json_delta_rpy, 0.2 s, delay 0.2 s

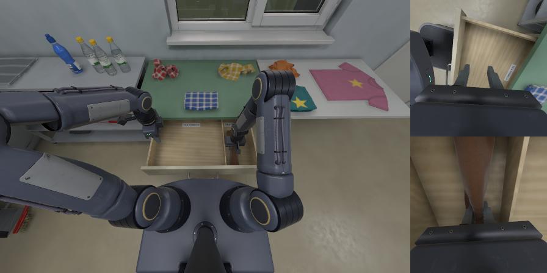R 409 -174 632, 0 0 -100, -5 100 0, 17. L 352 214 893, 0 0 -100, 99 17 0, 40. Base. Head 0 60. Camera 39 0 1432, 50 0 -87, 0 -100 0

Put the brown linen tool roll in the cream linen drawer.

{"right": {"grip": 0.29}}
